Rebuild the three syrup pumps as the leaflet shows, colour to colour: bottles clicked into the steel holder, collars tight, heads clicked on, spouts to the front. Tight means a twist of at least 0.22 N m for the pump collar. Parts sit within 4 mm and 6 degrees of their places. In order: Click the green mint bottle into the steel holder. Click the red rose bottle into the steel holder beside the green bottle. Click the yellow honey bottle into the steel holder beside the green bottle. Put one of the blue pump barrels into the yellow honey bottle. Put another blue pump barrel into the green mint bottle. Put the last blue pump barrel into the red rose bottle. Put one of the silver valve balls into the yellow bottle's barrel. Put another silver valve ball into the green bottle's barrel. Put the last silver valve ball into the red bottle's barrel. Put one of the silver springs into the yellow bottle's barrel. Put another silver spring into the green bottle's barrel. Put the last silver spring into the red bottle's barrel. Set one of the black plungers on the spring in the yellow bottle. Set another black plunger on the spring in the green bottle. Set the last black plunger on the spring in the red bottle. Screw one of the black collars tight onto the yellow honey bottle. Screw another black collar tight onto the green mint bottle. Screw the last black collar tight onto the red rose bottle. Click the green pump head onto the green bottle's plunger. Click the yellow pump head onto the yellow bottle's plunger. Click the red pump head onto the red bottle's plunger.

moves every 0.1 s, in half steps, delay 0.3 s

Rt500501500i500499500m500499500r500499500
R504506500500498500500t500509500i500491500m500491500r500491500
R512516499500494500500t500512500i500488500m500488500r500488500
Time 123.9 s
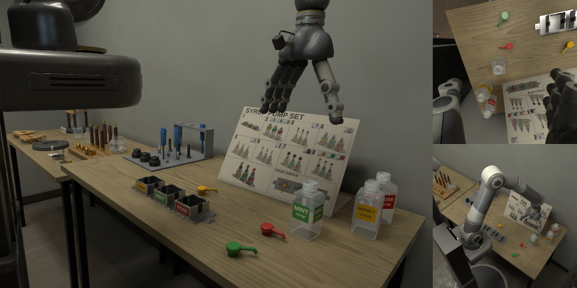C514 R551514416500600500447500585152t500408676i530590678m500590678r470590678e480378398

R522536495502492500500t500511499i500489499m500489499r500489499
R528560494502490502500t500508499i500490499m500490499r500490499
R530578494502488502500t500507500i500489500m500489500r500489500
R530586496502486500500t500506500i500488500m500488500r500488500
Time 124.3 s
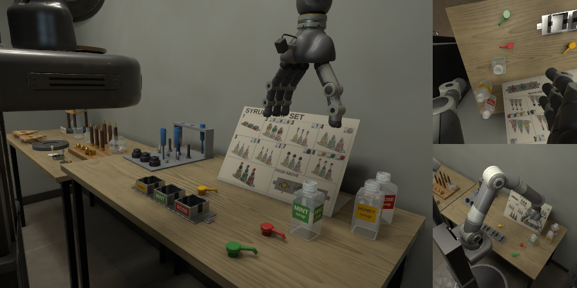C514 R554518415500600500444500583136t500419676i530578678m500578678r470578678e484381399

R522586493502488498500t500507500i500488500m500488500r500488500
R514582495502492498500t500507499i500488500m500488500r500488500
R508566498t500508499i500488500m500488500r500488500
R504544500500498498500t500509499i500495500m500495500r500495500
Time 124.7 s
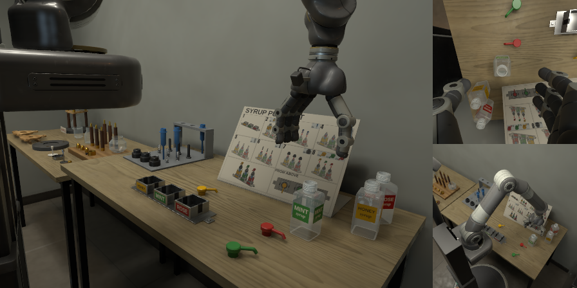C514 R560536414498600501436498577115t500426676i530564678m500564678r470564678e499391401

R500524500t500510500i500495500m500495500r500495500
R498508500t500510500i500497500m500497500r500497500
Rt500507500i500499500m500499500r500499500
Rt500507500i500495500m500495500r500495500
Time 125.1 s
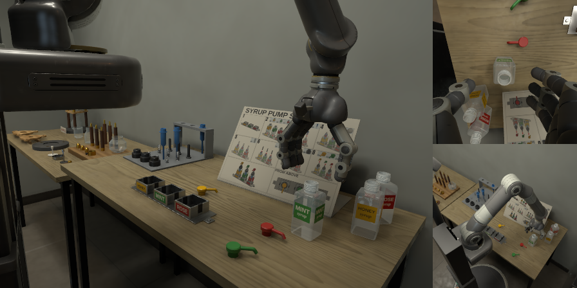C514 R561547414499600501434498575096t500436676i530555678m500555678r470555678e506397402

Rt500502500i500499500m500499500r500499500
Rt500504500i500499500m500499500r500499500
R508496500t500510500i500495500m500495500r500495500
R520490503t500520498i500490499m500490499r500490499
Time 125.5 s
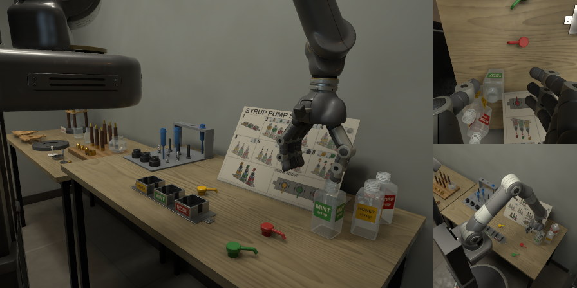C514 R561547414499600501434498575084t500443676i530551678m500551678r470551678e506397402

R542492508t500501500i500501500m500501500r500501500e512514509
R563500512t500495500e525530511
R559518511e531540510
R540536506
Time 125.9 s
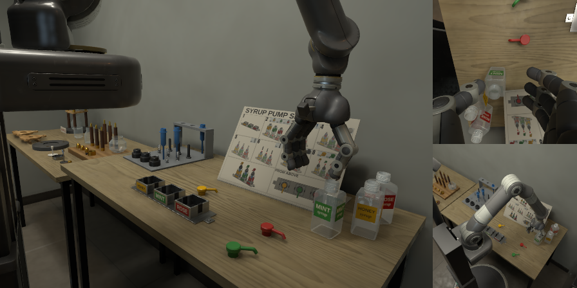C514 R566546415499600501434498575066t500456675i530545678m500545678r470545678e507399402

R518550503
R504560502
R500560500
R500554500
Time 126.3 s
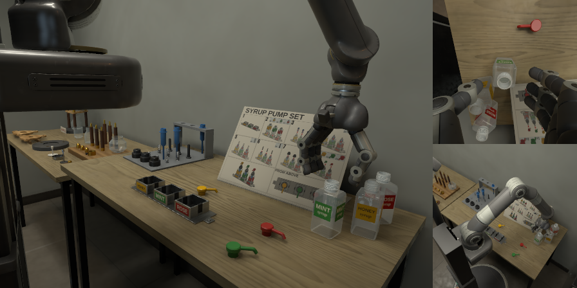C514 R575553417498600501434498575080t500447676i530551678m500551678r470551678e514408404

R500542500
R498532500
R498518500
hold
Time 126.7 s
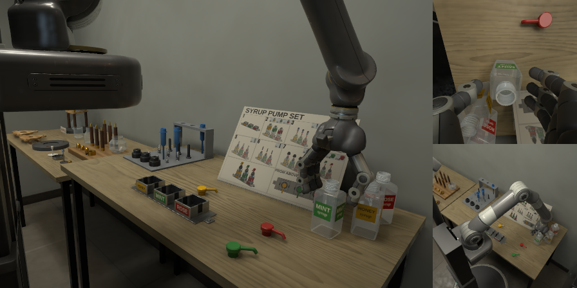C514 R575565417498600501434498575081t500447676i530551678m500551678r470551678e519416405

R500500500
hold
Rt500501500i500499500m500499500r500499500
Rt500510500i500491500m500491500r500491500
Rt500512500i500488500m500488500r500488500
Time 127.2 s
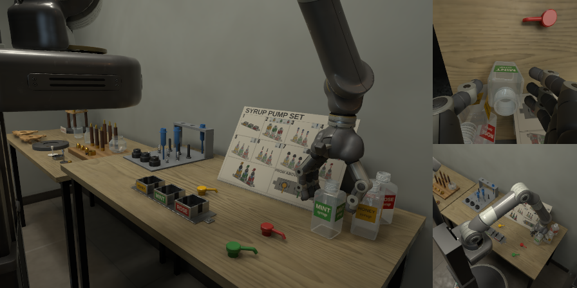C514 R575567417499600501434498575081t500447676i530551678m500551678r470551678e520417405

Rt500512500i500488500m500488500r500488500
Rt500507500i500494500m500494500r500494500
Rt500508499i500496499m500496499r500496499
Rt500519496i500490498m500490498r500490498
Rt500529491i500485497m500484497r500485497
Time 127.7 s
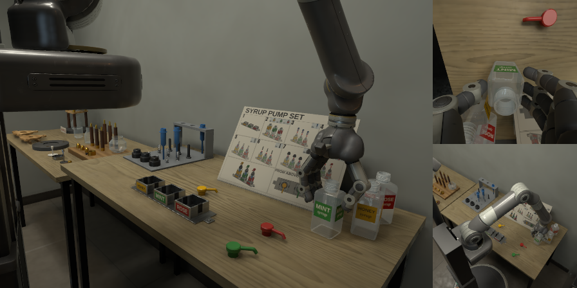C514 R575567417499600501434498575057t500459676i530539678m500539678r470539678e520417405

Rt500528491i500485497m500482496r500485497
Rt500528491i500484497m500480496r500484497
Rt500526492i500485497m500481496r500485497
Rt500525493i500487498m500482497r500486498
Rt500524493m500483497r500487498
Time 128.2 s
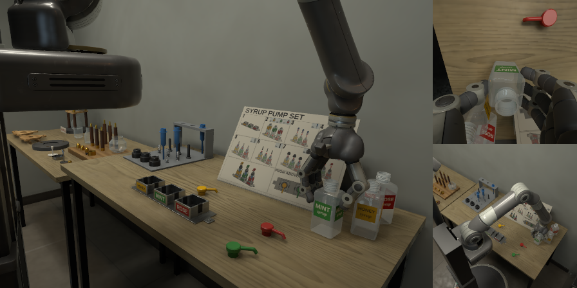C514 R575567417499600501434498575052t500463675i530535678m500538678r470535678e520417405

Rt500522494i500488498m500484497r500488498
R496492502i500489498m500485497
R490478503t500520495r500489498
R467470512i500490498m500486497r500490498
R437472524t500519495
R416480533500498502500e458456528
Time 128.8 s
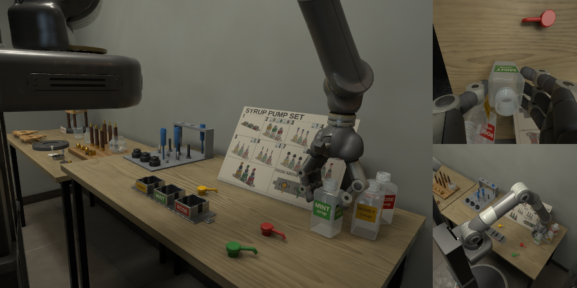C514 R574566417499600501434498575052t500463675i530535678m500538678r470535678e520417405

R408482537
R406484537500498500500t500518495i500491498m500487497
R406486537500498500500r500491498
R406486537
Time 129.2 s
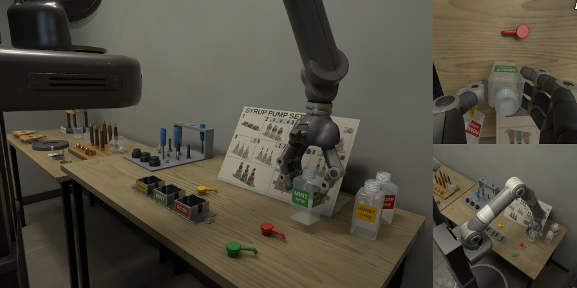C514 R557560424499600502434498575052t500463675i530535678m500538678r470535678e510406410

R406486537500498502500
R406486537
R406486537500498502500
R406486537
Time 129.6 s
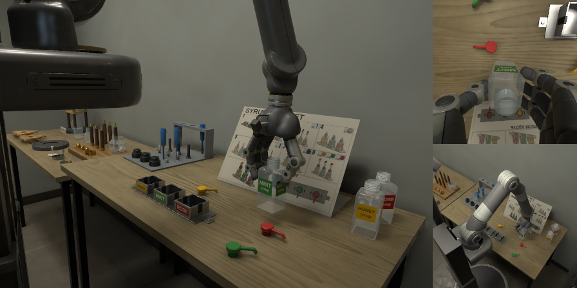C514 R536557432499600502433498574052t500463675i530535678m500538678r470535678e500398415

R406486537500498500500
R406484537
R406484537500498502500e434480530
R406486537e434482528
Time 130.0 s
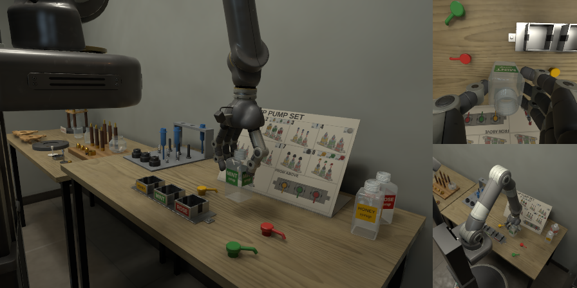C514 R518554439499600502432498573052t500463675i530535678m500538678r470535678e491393419

R406486537500498502500
R406488535500496502500
R406490537
R410498535
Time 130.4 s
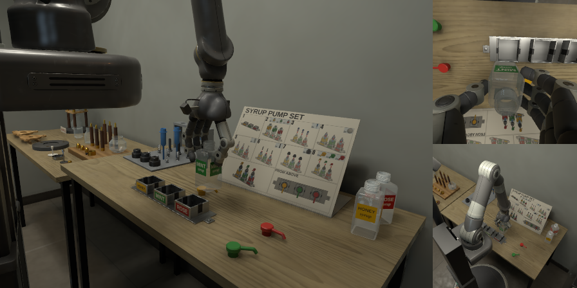C514 R494551448499600502431498572052t500463675i530535678m500538678r470535678e473387426

R414508535500498500500
R437520524
R467528512
R490524503
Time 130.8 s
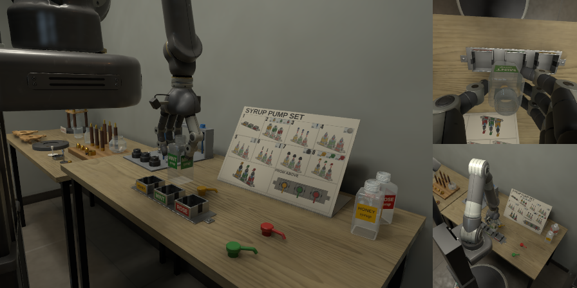C514 R474550455499600502430498571052t500463675i530535678m500538678r470535678e459386431

hold
hold
hold
hold
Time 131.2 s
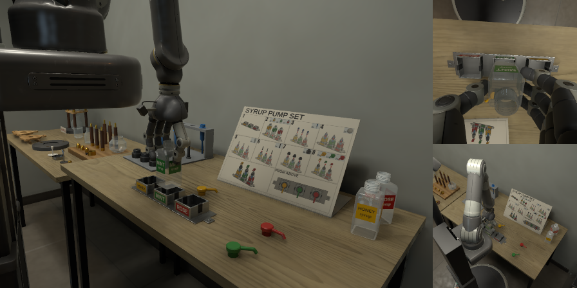C514 R469555457499600501429498571052t500463675i530535678m500538678r470535678e459390436

R502502500
R502506500
R502510500
R502510500502500500500
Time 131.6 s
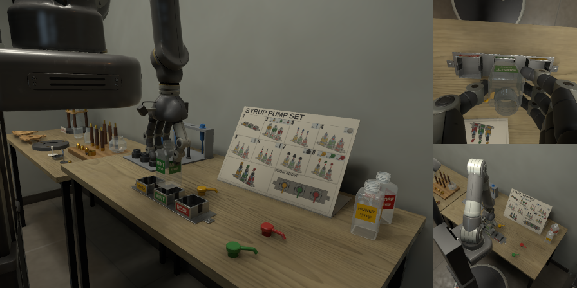C514 R469555457498600502429498571052t500463675i530535678m500538678r470535678e460390436

R500510500
R500510498
R500510500
R500508502
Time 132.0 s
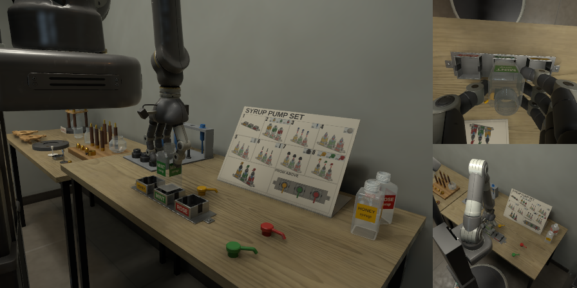C514 R470557457498600502429497571052t500463675i530535678m500538678r470535678e462391437

R500508500
R500510498
hold
R502502500
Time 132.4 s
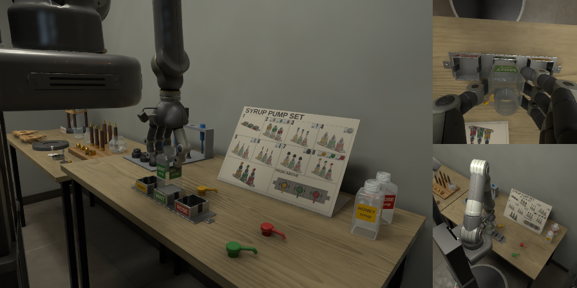C514 R470559457498600502429497571052t500463675i530535678m500538678r470535678e464393438

hold
R500500500
hold
R500510500
R500524500
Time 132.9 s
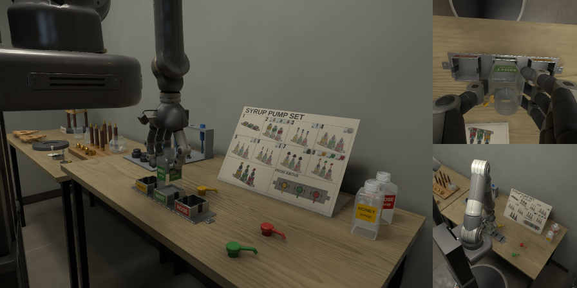C514 R470560457498600502429497571052t500463675i530535678m500538678r470535678e464394439

R500530500
R500526500
R500520498
R500516498
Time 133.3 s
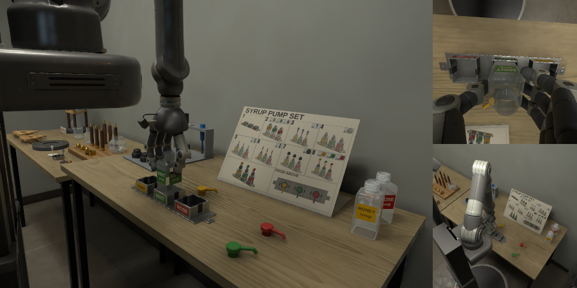C514 R470565457498600502429497571052t500463675i530535678m500538678r470535678e467398442

R500518500
Rt500520495i500490498r500490498
R500510500t500521495i500489498r500489498
R500502500t500523494m500486498
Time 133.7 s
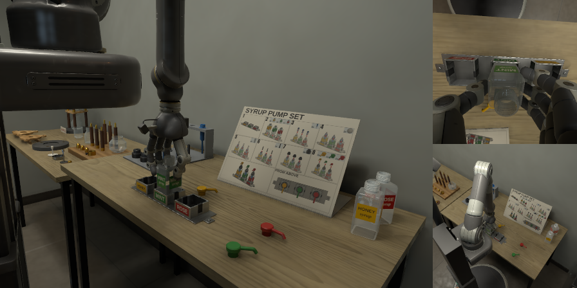C514 R470567457498600503429497571052t500463675i530535677m500538678r470535678e469400443

R500500500r500488498
hold
Rr500489498
hold
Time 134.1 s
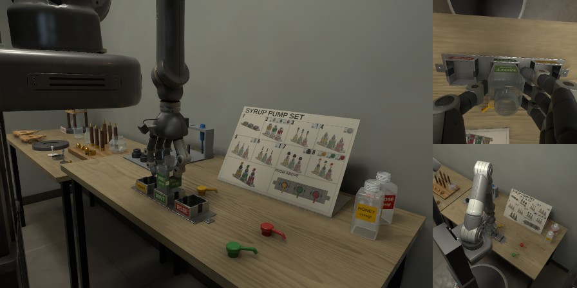C514 R470567457498600502429497571052t500463675i530535677m500538678r470535678e468399443

Rt500521495m500487498
Rt500510498i500495499m500494499r500495499
R500500500t500499500i500501500m500501500r500501500
R500500500500498500500t500499500i500502500m500502500r500502500
Rt500498500i500503500m500503500r500503500
Rt500497500i500504500m500504500r500504500
Rt500491500i500509500m500508500r500509500
Rt500486500i500513500m500511500r500513500
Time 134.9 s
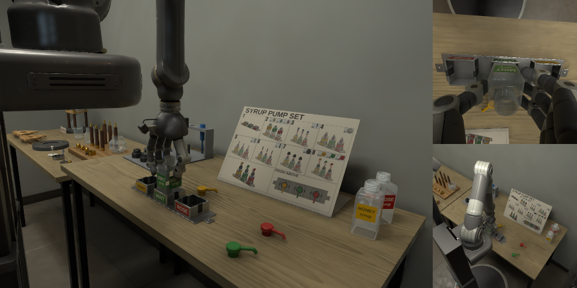C514 R470567457498600503429497570056t500460675i530537678m500540678r470537678e468399443

Rm500508500
Rt500493500
hold
R500488500m500501500
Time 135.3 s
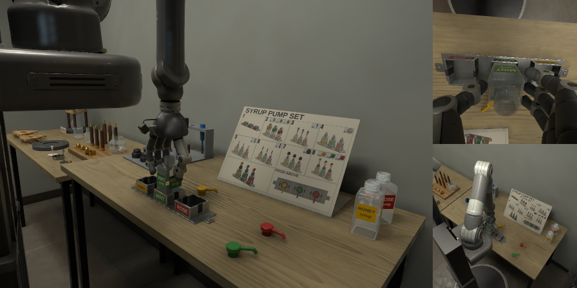C514 R470567457498600502429497570074t500451675i530547678m500549678r470547678e468399443

R500468498
R504440496500502500500
R508416494
R531414486500506500500e456436431
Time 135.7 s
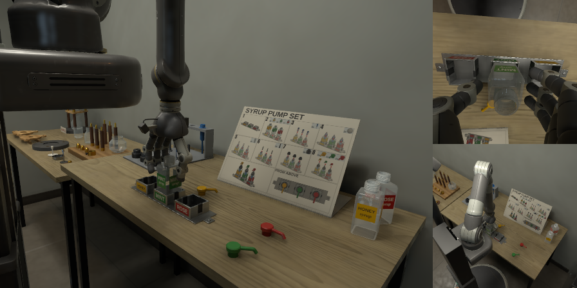C514 R470565457498600503429497570080t500447675i530551678m500551678r470551678e467396441

R562432469498512500500
R584456461498514500500
R597476455498514500500
R599488452498514500500
